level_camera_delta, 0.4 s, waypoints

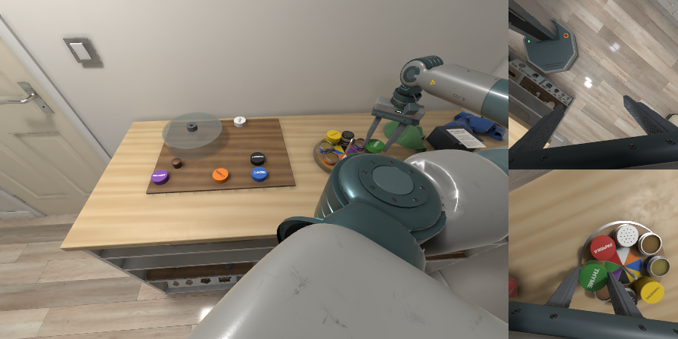R 447 478 541, 0 100 -1, -88 0 48, 56. L -522 300 -197, 0 100 0, -64 0 -77, 128. Base. Head -51 49. Camera 573, 0 75 66, 100 0 0

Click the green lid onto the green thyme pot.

R501503506501498499490 L500500500 B500500500
